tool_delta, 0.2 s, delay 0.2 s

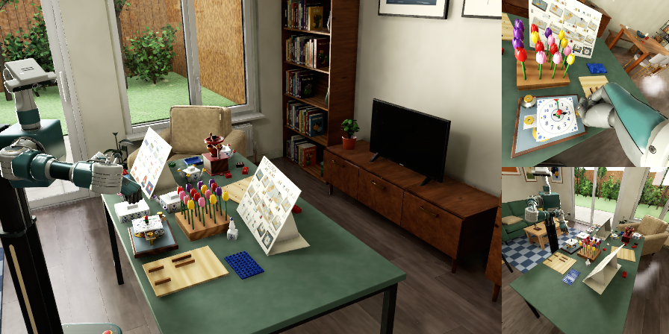R -505 821 1637, 4 98 18, 96 1 -26, 0, tips 35 65 102, 21 42 64, 6 40 64, -10 38 59, -22 38 55. Base. Camera 1787, -1 38 92, 100 4 0

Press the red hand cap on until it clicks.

R488488481500500500500t499500500i500500501m500500500r500499500l500500500 B500500500
